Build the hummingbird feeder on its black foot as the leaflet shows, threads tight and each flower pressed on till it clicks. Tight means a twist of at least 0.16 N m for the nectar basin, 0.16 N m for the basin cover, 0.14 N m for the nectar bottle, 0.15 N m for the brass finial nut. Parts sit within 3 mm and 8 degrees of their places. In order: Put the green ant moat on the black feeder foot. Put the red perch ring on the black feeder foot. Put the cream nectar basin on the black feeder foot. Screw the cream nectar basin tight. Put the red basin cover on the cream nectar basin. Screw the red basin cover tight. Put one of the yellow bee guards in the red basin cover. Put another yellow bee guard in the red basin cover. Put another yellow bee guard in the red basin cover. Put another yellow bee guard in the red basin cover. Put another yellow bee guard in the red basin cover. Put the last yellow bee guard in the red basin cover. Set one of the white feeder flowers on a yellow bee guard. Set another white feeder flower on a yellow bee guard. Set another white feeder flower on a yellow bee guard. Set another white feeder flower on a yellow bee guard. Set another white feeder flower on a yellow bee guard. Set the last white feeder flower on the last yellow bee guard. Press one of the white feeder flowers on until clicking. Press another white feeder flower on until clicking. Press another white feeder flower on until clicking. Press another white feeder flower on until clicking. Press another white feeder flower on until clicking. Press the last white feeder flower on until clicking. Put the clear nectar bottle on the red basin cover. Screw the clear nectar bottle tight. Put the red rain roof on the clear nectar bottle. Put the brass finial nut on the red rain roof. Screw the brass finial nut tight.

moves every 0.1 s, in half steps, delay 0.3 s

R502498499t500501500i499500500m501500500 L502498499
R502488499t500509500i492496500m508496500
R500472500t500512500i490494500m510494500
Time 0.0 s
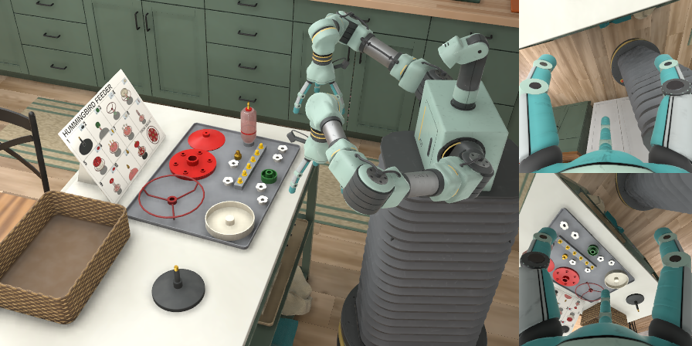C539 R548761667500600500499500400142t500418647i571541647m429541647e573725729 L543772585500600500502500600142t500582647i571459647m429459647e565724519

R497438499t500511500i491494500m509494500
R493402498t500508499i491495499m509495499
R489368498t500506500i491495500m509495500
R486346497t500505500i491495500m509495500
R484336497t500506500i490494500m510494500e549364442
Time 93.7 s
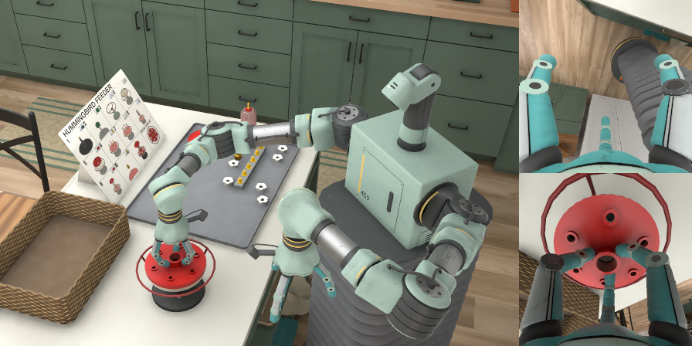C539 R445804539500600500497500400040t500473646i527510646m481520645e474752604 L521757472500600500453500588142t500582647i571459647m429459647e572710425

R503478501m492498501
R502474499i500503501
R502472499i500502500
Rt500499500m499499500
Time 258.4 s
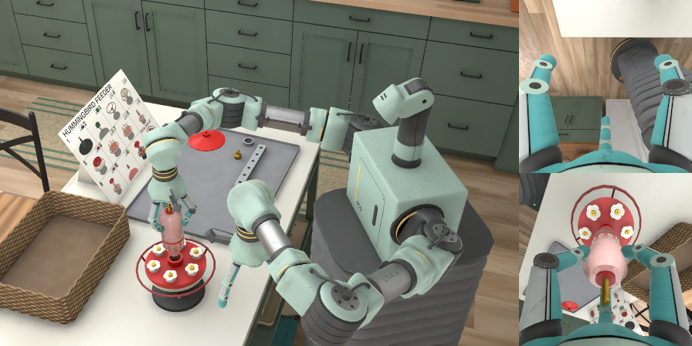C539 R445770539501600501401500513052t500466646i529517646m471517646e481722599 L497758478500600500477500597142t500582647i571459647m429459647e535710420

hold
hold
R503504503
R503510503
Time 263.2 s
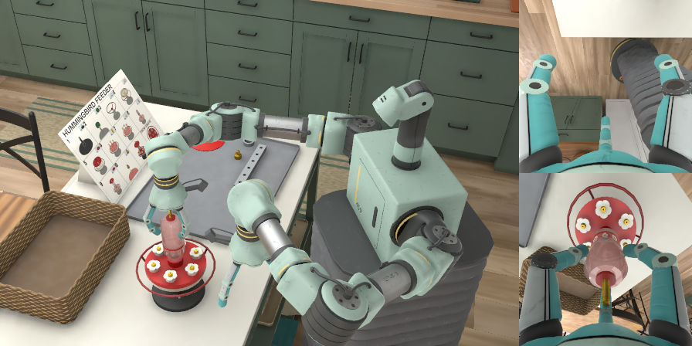C539 R445775539500600500482500402058t500464646i532519646m469520646e480733598 L497758478500600500477500597142t500582647i571459647m429459647e536711420

R503496501500366500500
R503496501498364501500
R503498501498364501500
R503496501500364500500
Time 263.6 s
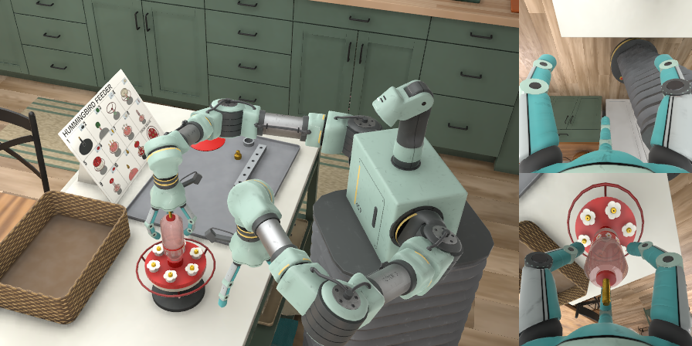C539 R445775539500600500527500404070t500457646i537522646m463522646e480730599 L498757478500600500477500597142t500582647i571459647m429459647e536711420

R504498501500364500500
R504496501500364500500
R502498499500362500500e502488495
R503496501500362500500
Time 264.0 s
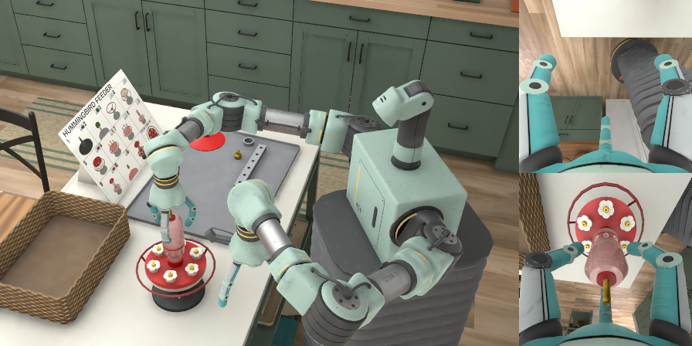C539 R445775539500600500587500450070t500457646i537522646m463522646e481725600 L498757478500600500477500597142t500582647i571459647m429459647e536711420

R503498501500362500500
R503498501498364501500
R503498501498364501500
R503496501498364501500
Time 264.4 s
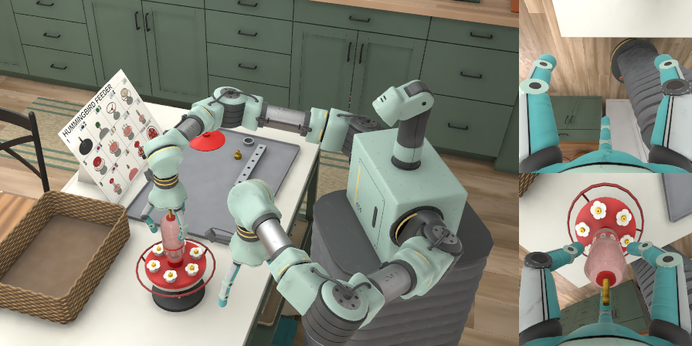C539 R445775539500600500597500526070t500457646i537522646m463522646e482722600 L498757478500600500477500597142t500582647i571459647m429459647e536710420

R503498501500362500500
R503496501500362500500
R503498501501362502500
R503498501500364500500
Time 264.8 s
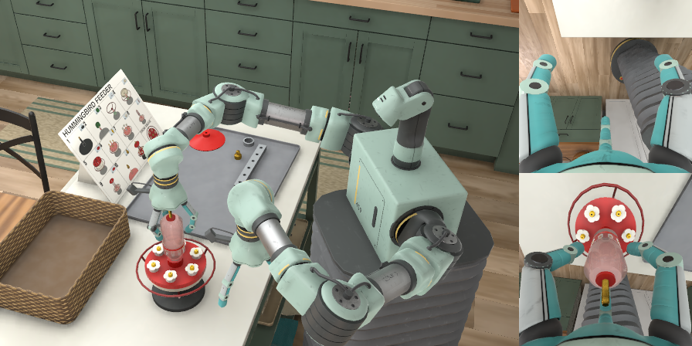C539 R445775539500600500551500586070t500457646i537522646m463522646e482719600 L498758478500600500477500597142t500582647i571459647m429459647e536710420

R503498501498364501500
R503496501500364500500
R503496501500362500500
R503496501500362500500
